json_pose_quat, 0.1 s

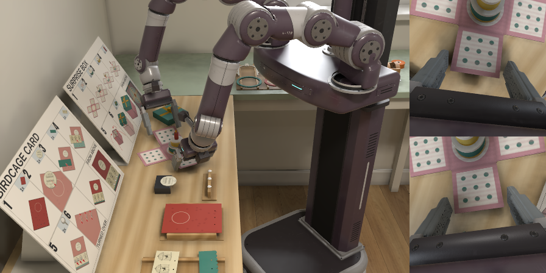R 450 -235 825, 3 55 -84, 100 -4 0, 92. L 462 -16 825, -3 -56 -83, -100 5 0, 92. Base. Camera 947 994 1592, -40 -75 -52, -88 48 -3
{"right": {"position": [0.450, -0.235, 0.825], "rotation": [0.197, -0.692, -0.662, -0.209], "gripper": 0.092}, "left": {"position": [0.462, -0.016, 0.825], "rotation": [0.212, 0.660, -0.692, 0.201], "gripper": 0.092}, "base": [0.000, 0.000, 0.000]}

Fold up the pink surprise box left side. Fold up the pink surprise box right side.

{"right": {"position": [0.451, -0.234, 0.826], "gripper": 0.077}, "left": {"position": [0.461, -0.017, 0.825], "rotation": [0.212, 0.660, -0.692, 0.200], "gripper": 0.077}}
